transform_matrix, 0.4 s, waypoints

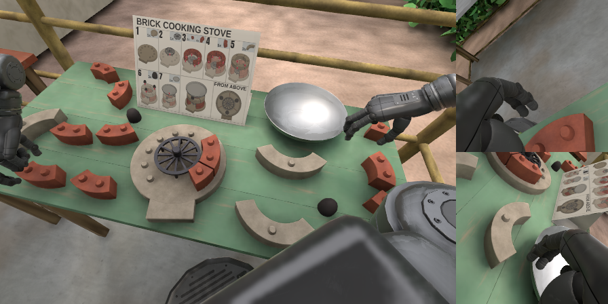R 209 -514 944, 1 1 -100, 70 72 1, 62, tips 15 10 124, 23 88 126, 6 85 125, -10 40 66, -21 39 59. L 560 264 889, -1 0 -100, 78 -62 0, 64, tips 15 -7 124, 24 -86 126, 7 -86 125, -10 -40 66, -22 -39 60. Base. Head -29 52. Camera 89 -38 1343, 49 -30 -82, -48 -88 3
right matrix: -0.719 0.695 0.007 0.209 0.695 0.719 0.008 -0.514 0.001 0.011 -1.000 0.944; gripper: 0.062; thumb: 0.015 0.010 0.124; index: 0.023 0.088 0.126; middle: 0.006 0.085 0.125; ring: -0.010 0.040 0.066; little: -0.021 0.039 0.059
left matrix: 0.621 0.784 -0.007 0.560 0.784 -0.621 -0.002 0.264 -0.006 -0.004 -1.000 0.889; gripper: 0.064; thumb: 0.015 -0.007 0.124; index: 0.024 -0.086 0.126; middle: 0.007 -0.086 0.125; ring: -0.010 -0.040 0.066; little: -0.022 -0.039 0.060
base: 0.000 0.000 0.000
head: -0.498 0.899

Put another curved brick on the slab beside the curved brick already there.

right matrix: -0.858 0.514 0.003 0.139 0.514 0.858 0.001 -0.588 -0.002 0.003 -1.000 0.885; gripper: 0.064; thumb: 0.015 0.008 0.125; index: 0.023 0.086 0.125; middle: 0.006 0.086 0.125; ring: -0.011 0.040 0.066; little: -0.021 0.039 0.060
left matrix: 0.614 0.789 0.003 0.562 0.789 -0.614 0.002 0.264 0.003 0.001 -1.000 0.886; thumb: 0.015 -0.008 0.124; little: -0.021 -0.039 0.060
head: -0.497 0.899
